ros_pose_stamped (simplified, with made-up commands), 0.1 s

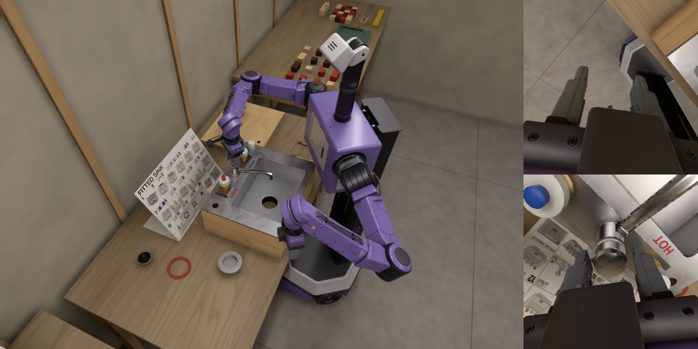R 462 -76 264, 0 -1 -100, -33 94 -1, 48. L 340 399 327, 0 0 -100, 0 -100 0, 51. Base. Camera 540 917 1323, -13 -64 -76, -98 20 0
right_pose: {position: {x: 0.4616, y: -0.0764, z: 0.2637}, orientation: {x: 0.166, y: -0.986, z: 0.003, w: 0.000}}
right_gripper: {position: 0.0484}
left_pose: {position: {x: 0.3396, y: 0.3991, z: 0.3266}, orientation: {x: 1.000, y: 0.000, z: 0.001, w: 0.000}}
left_gripper: {position: 0.0510}
base: {forward: 0.0000, left: 0.0000, turn_left: 0.000}

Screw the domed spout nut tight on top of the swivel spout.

right_pose: {position: {x: 0.4618, y: -0.0768, z: 0.2636}, orientation: {x: 0.465, y: -0.885, z: 0.001, w: 0.003}}
left_pose: {position: {x: 0.3396, y: 0.3989, z: 0.3268}, orientation: {x: 1.000, y: 0.000, z: 0.001, w: 0.000}}
